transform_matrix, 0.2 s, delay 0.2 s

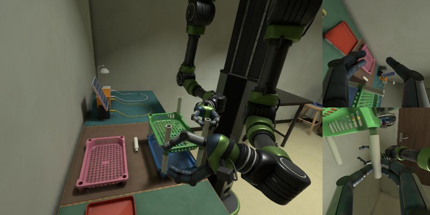R 327 189 238, 64 77 -2, -77 64 -1, 14, tips 0 -15 144, 12 16 146, -12 16 146. L 564 307 261, 73 -59 -35, 9 -42 90, 45, tips 0 31 145, 12 -31 146, -12 -31 146. Base. Camera 752 547 538, -48 -77 -42, -87 50 7
right matrix: -0.011 -0.766 0.643 0.327 -0.022 0.643 0.765 0.189 -1.000 -0.005 -0.024 0.238; gripper: 0.014; thumb: 0.000 -0.015 0.144; index: 0.012 0.016 0.146; middle: -0.012 0.016 0.146
left matrix: 0.682 0.093 0.725 0.564 0.688 -0.418 -0.593 0.307 0.248 0.904 -0.349 0.261; gripper: 0.045; thumb: 0.000 0.031 0.145; index: 0.012 -0.031 0.146; middle: -0.012 -0.031 0.146
base: 0.000 0.000 0.000

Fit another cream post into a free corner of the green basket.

right matrix: -0.012 -0.766 0.643 0.327 -0.023 0.643 0.765 0.189 -1.000 -0.006 -0.025 0.218; gripper: 0.000; thumb: 0.000 0.006 0.134; index: 0.012 -0.005 0.136; middle: -0.012 -0.006 0.137
left thumb: 0.000 0.032 0.145; index: 0.012 -0.030 0.146; middle: -0.012 -0.030 0.146
